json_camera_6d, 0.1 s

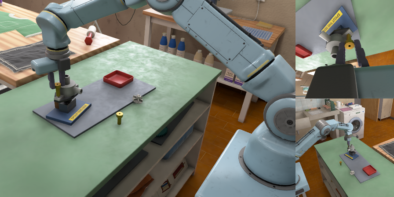R -275 -51 894, -8 85 52, -74 30 -61, 22. Base. Camera 586, 9 -85 -52
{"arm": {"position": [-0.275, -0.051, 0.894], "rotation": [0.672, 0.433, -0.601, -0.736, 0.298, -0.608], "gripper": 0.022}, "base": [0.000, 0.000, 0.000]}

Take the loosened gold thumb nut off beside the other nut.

{"arm": {"position": [-0.275, -0.052, 0.895], "rotation": [0.686, 0.427, -0.589, -0.722, 0.306, -0.620], "gripper": 0.016}, "base": [0.000, 0.000, 0.000]}
